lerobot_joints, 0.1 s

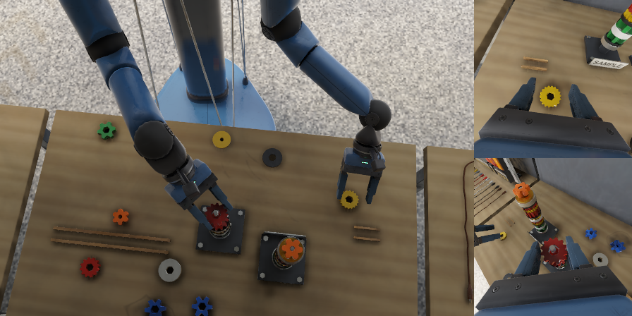R joints -27 9 106 13 -68 164, 555 75 242, 54 51 -67, 69 -73 0, 50. L joints 45 -2 85 45 -61 110, 480 427 62, 73 -13 -67, -18 -98 0, 66. Torso joints 783. Base. Camera 733 128 1220, -30 0 -95, 2 100 -1
{"right_j1.pos": -26.6, "right_j2.pos": 8.8, "right_j3.pos": 105.8, "right_j4.pos": 13.2, "right_j5.pos": -68.4, "right_j6.pos": 163.7, "right_grip.pos": 53, "left_j1.pos": 45.4, "left_j2.pos": -1.7, "left_j3.pos": 85.4, "left_j4.pos": 44.6, "left_j5.pos": -60.7, "left_j6.pos": 109.8, "left_grip.pos": 70, "t1.pos": 782.9, "forward.pos": 0.0, "left.pos": 0.0, "turn_left.pos": 0.0}

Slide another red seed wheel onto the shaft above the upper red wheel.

{"right_j1.pos": -26.6, "right_j2.pos": 8.0, "right_j3.pos": 103.3, "right_j4.pos": 13.5, "right_j5.pos": -65.2, "right_j6.pos": 162.9, "right_grip.pos": 43, "left_j1.pos": 45.4, "left_j2.pos": -1.3, "left_j3.pos": 83.2, "left_j4.pos": 45.3, "left_j5.pos": -59.5, "left_j6.pos": 108.4, "left_grip.pos": 70, "t1.pos": 782.9, "forward.pos": 0.1, "left.pos": -0.1, "turn_left.pos": 0.0}
